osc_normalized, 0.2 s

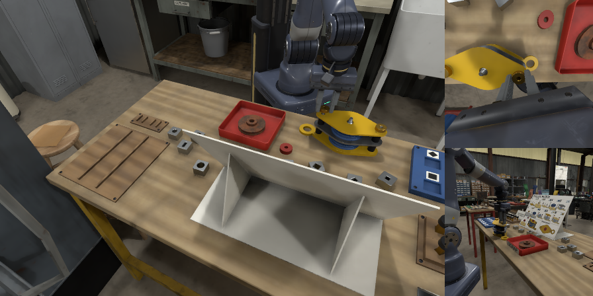R 406 -139 106, 1 -1 -100, -56 -83 0, 26. Camera 916 -630 607, -67 22 -70, 36 93 -6

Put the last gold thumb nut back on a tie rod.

[0.001, -0.003, -0.018, 0.000, 0.000, 0.000, 1.00]
